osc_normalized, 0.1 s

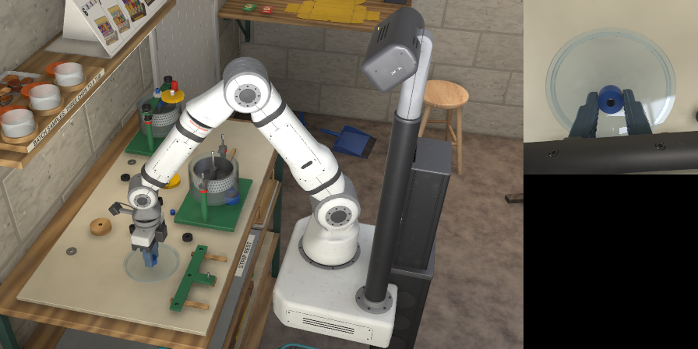R 503 161 55, 1 0 -100, 4 -100 0, 27. Base. Camera -56 1167 1166, 20 -77 -60, -96 -26 1

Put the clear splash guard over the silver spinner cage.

[-0.022, -0.085, 0.121, 0.000, 0.000, 0.000, 0.69, 0.000, 0.000, 0.000]
